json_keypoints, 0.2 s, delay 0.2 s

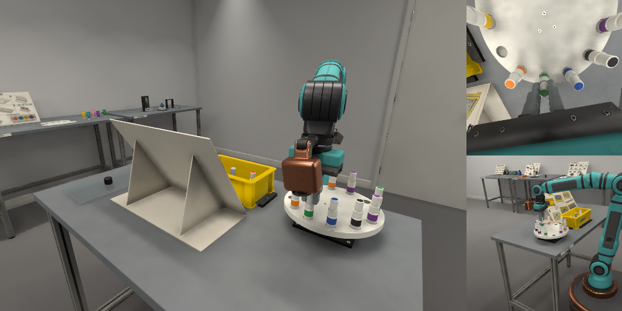R 492 50 117, 0 0 -100, 14 99 0, 15. Camera 1023 133 386, -83 -46 -31, -49 87 0
{"arm": {"points": [491.9, 50.9, 236.9, 489.3, 33.0, 116.9, 494.1, 67.7, 116.8]}}

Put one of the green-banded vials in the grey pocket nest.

{"arm": {"points": [486.2, 35.3, 317.8, 484.7, 24.9, 197.8, 487.4, 44.7, 197.8]}}
